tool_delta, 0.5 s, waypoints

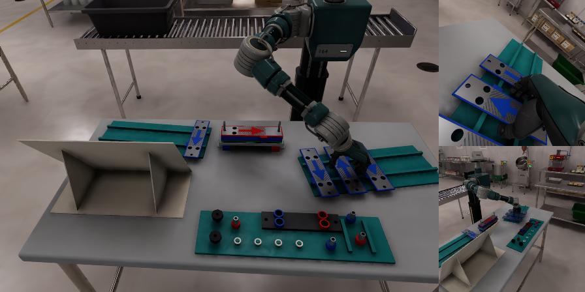R 388 713 704, -3 99 11, 99 1 11, 68, tips 15 6 125, 21 88 125, 4 88 126, -12 89 122, -27 88 109. Base. Camera 751, -2 66 75, 100 4 0

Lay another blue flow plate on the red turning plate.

R499500510500500500492t500506500i500494500m500495500r500495500l500496500 B500500500
